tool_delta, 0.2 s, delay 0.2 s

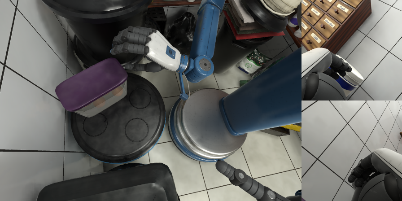R -68 420 314, -90 40 16, -40 -92 7, 70, tips 21 21 177, 30 112 179, 5 113 178, -17 113 173, -39 116 155. L 138 277 -102, -93 7 35, 36 25 90, 136, tips 21 15 175, 30 -148 177, 6 -149 178, -18 -150 173, -40 -147 146. Camera 1298, 6 93 35, 100 -7 0

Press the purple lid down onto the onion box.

R528524560532498502516t500492500i500508500m500508500r500508500l500508500 L500500501
